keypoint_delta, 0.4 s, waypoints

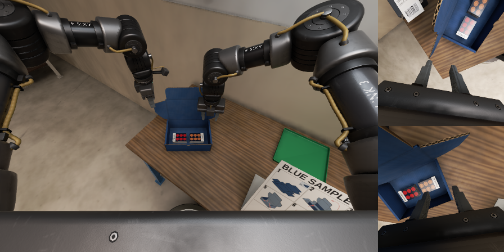R 100 520 426, 7 99 10, 99 -5 -16, 49. L -170 455 469, 1 100 7, 21 7 -98, 39. Base. Head 0 54. Camera 710, 0 81 59, 100 0 0

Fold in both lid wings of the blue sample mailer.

R527467498507503471484496552 L506500519493498491503502493 B500500500 E499500
